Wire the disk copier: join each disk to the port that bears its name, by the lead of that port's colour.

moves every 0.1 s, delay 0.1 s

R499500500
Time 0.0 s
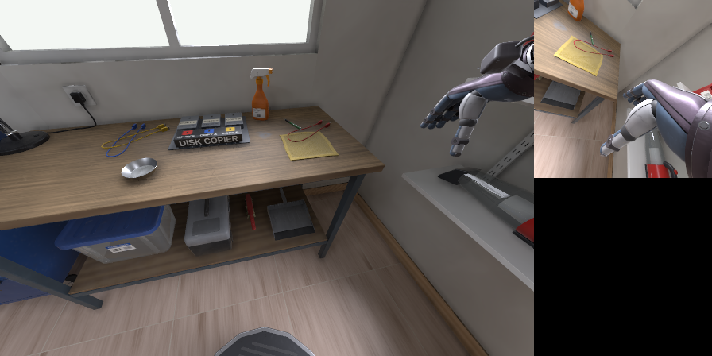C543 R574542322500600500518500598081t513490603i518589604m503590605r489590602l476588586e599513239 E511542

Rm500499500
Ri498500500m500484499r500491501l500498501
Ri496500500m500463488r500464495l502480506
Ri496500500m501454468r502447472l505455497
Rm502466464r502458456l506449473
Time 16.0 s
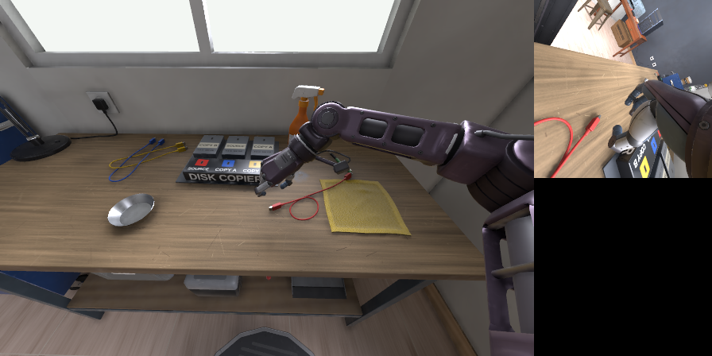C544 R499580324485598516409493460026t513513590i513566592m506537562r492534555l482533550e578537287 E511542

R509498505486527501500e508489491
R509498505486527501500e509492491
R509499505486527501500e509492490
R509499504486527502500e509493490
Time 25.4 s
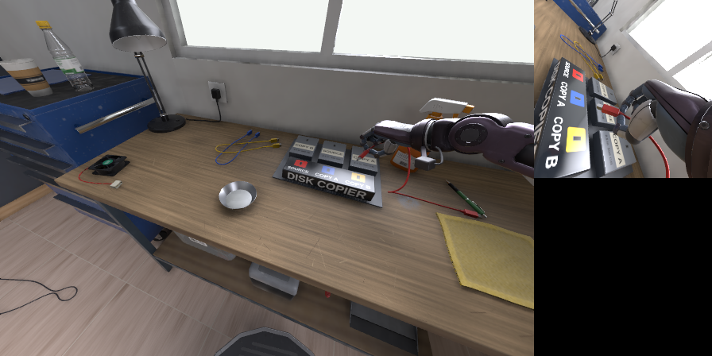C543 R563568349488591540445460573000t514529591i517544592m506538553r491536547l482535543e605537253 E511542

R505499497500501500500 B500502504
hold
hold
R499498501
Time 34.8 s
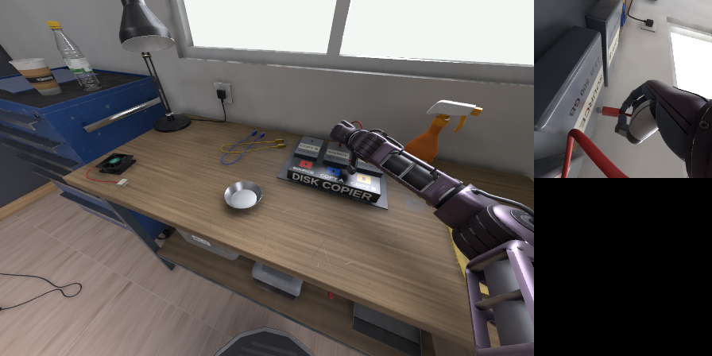C543 R562581390549546574424481562000t513532590i516545592m506538552r491536547l482535543e586565284 E511542

R503516502
R503516502
hold
hold
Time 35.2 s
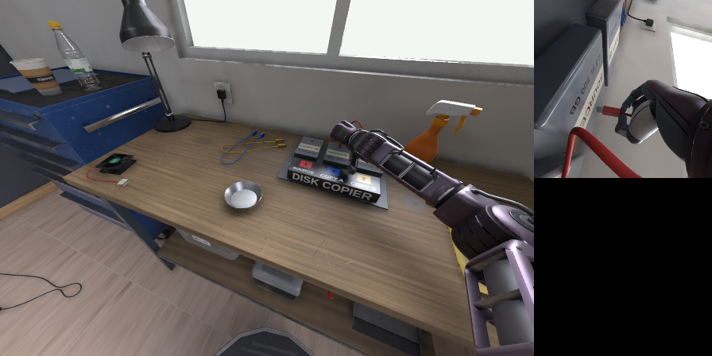C543 R562581391549546574424481562000t513533589i516546592m506538552r491536547l482535543e586565284 E511542

R502516501
hold
hold
R502514500497499502500
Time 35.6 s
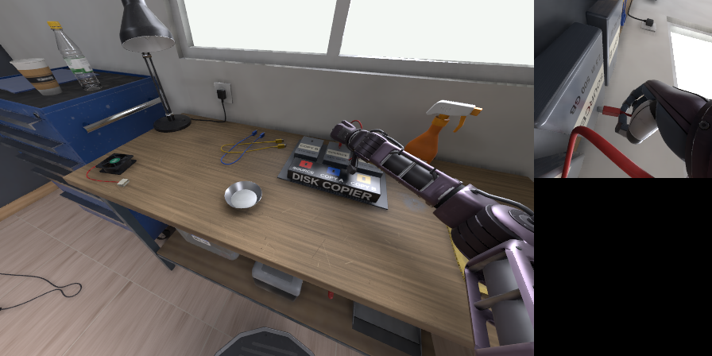C543 R562581391549546574424481562000t513533589i516546592m506538552r491536547l482535543e586565284 E511542

R501513500497497504500
R502511499497495506500
R501509498496494507500
R501507498496495507500
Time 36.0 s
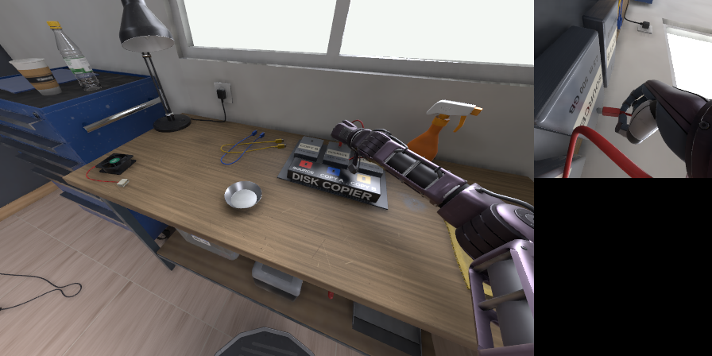C543 R562581390542551575422477559000t513533589i516545592m506538552r491536547l482535543e588563283 E511542

R501506499497496506500
R501504500498497504500
R501501500499498503500
R500498500
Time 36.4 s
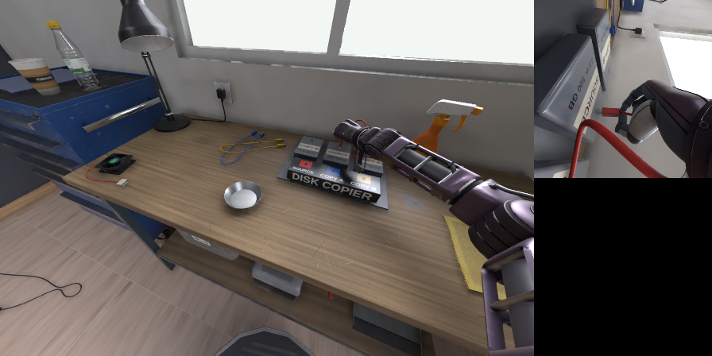C543 R561581390534556576421473555000t513533589i516545592m506538552r491536547l482535543e588560282 E511542

R500495500
R499494503t502507497i501489494
R499494505t502504499i501492496l500500499
R499496504t502504499i500494497
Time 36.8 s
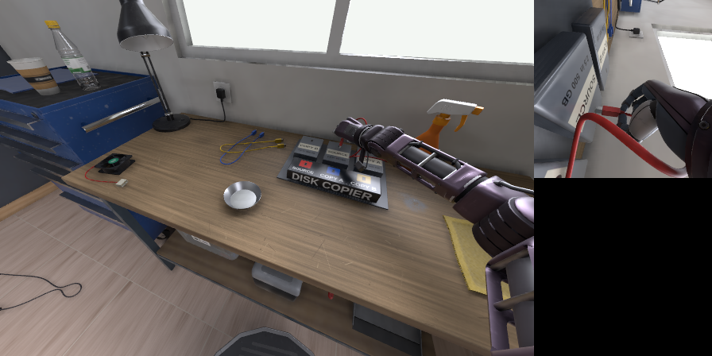C544 R562580390533557576421472555000t513532589i517544592m506538552r491536547l482535543e588558282 E511542

Rm500500501
Rl500500501
hold
hold
